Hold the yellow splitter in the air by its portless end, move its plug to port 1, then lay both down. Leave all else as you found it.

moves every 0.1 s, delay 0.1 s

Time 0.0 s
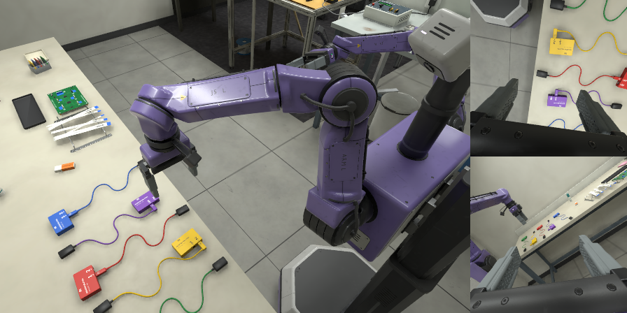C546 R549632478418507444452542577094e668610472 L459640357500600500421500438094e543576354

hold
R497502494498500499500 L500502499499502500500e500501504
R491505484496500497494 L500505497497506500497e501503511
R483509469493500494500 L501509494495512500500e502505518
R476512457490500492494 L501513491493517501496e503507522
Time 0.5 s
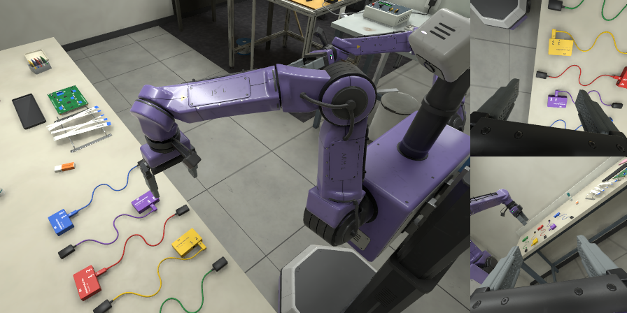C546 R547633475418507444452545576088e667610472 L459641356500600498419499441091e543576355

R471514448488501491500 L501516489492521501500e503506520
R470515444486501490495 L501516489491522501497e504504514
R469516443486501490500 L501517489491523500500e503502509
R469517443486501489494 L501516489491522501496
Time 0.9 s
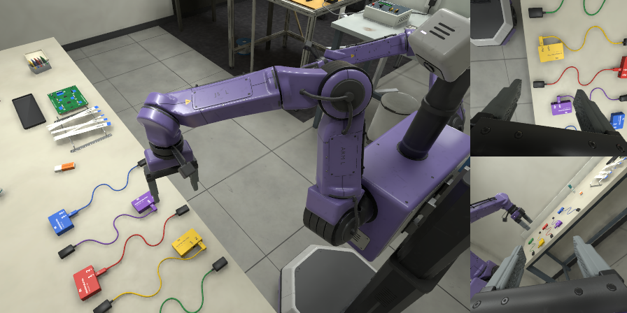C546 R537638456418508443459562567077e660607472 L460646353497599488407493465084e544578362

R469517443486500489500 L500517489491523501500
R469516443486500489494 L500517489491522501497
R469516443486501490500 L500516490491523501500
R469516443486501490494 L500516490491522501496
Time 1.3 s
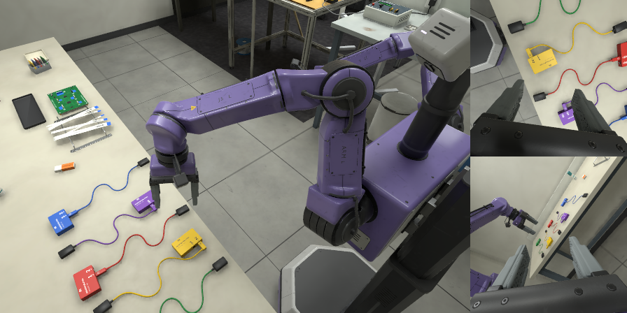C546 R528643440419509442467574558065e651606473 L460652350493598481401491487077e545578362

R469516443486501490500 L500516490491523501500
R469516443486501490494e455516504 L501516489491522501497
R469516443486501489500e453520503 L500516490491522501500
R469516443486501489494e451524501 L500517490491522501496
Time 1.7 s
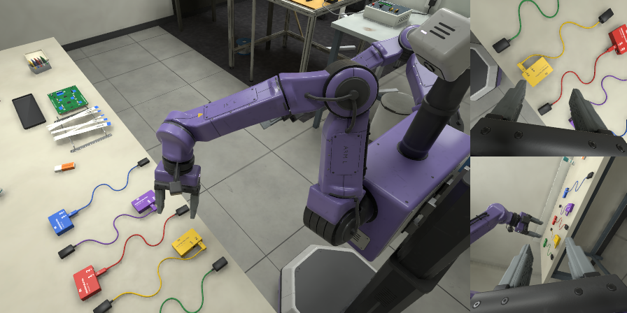C546 R516649418420509441478587544053e634611475 L460658346485595473402490517070e547578362

R469515443485500490500e450525498 L500517490491523501500
R469515443485501490495e448522491 L500516490491523501497
R469515443485501490500e446515482 L500516491491523501500
R469515443486501490494e446509475 L500516490491522501496
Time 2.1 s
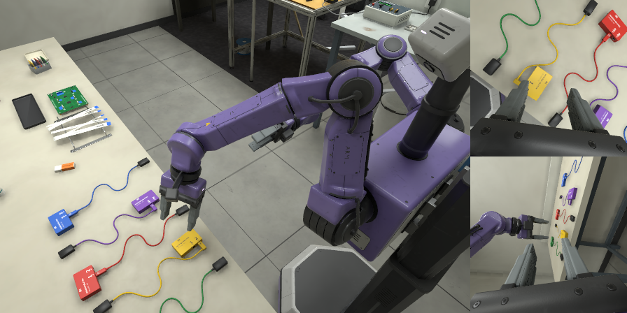C546 R507654402421509440488594531042e621617474 L460663343478592468409492540063e549578362

R468516444486501490500 L500516490491522500500
R468515444486501490494 L500516491491522500497
R471514449487501490500 L499515492492520501500
R475512457489501492500 L500512493493517501500
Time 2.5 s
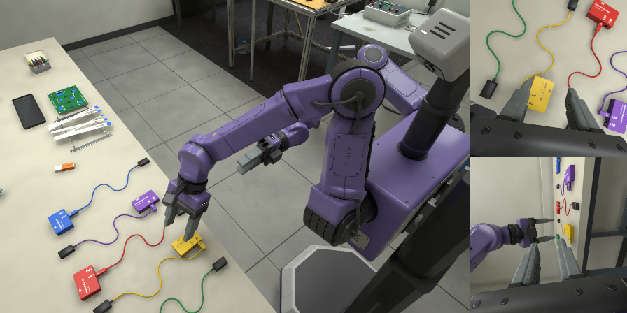C546 R497659383422509438499599515030e604621466 L460668340469589466422497562056e550577361

R483508470493501495500 L500508495495512501500
hold
L500502500499503500500
hold
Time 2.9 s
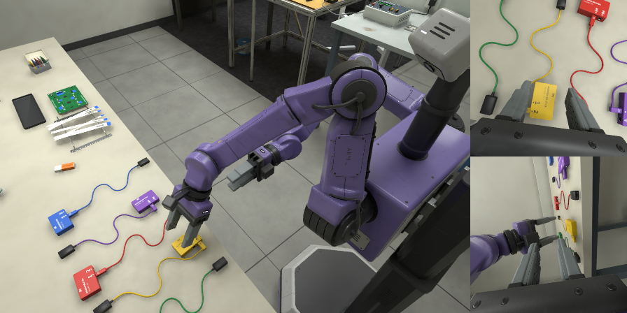C546 R492662373422509438506600507030e594624458 L459671338464587466431500572056e550577360

hold
hold
L500507498500500500497
L499515496500499500500
L499522494
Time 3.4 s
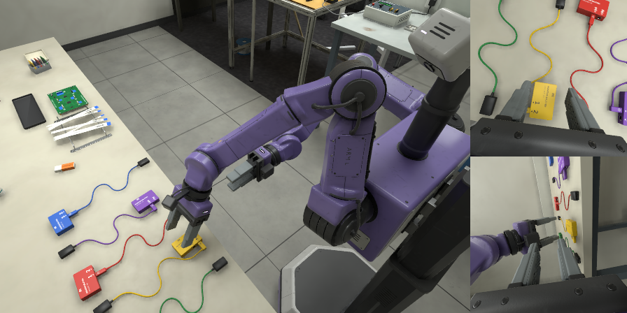C546 R492662373422509438505600507030e594624457 L459671338464587466431500573055e549577360

L498524494
L498522495
R500500499 L498519496
L498514498
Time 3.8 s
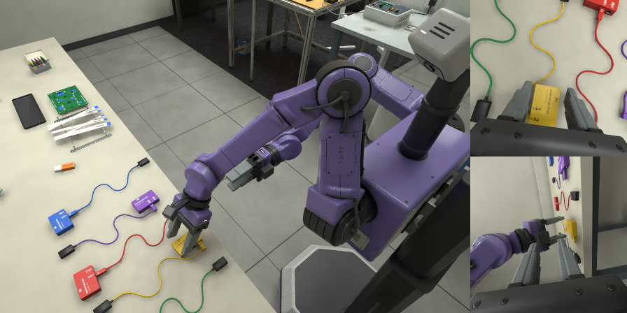C546 R492662373422509438505600507030e594624457 L459679336464587465431500572053e542579363

L499510499
hold
hold
L500500500
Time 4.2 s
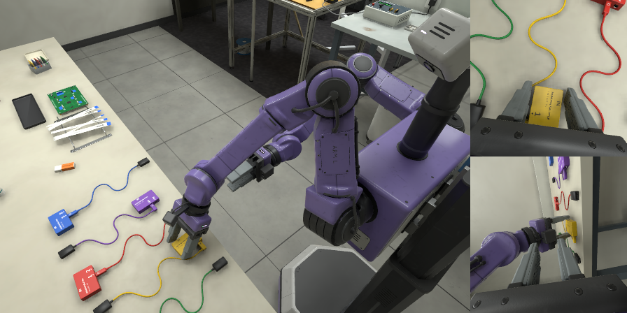C546 R491662373422509438505600507030e594624457 L458683336464587465431500572053e540579364

L500500500500500500460
L500500500500500500460
L500500500500500500490
L500500500500500500490
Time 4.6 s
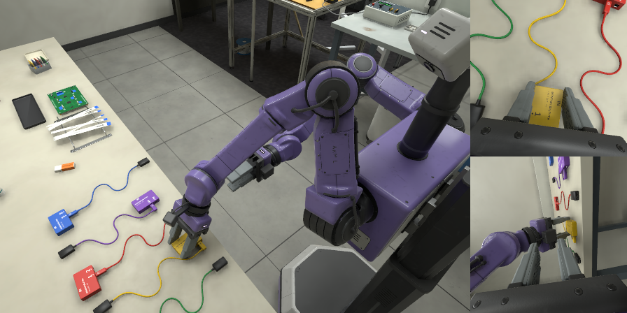C546 R492662373422509438505600507030e594624457 L458683336464587465431500572044e540579364

L500500500500500500490
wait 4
R500500500499500500497 L500490501e508500500
L500479502500498500500
L500463505500496500500
R500499500500500500497 L501455509501493499500
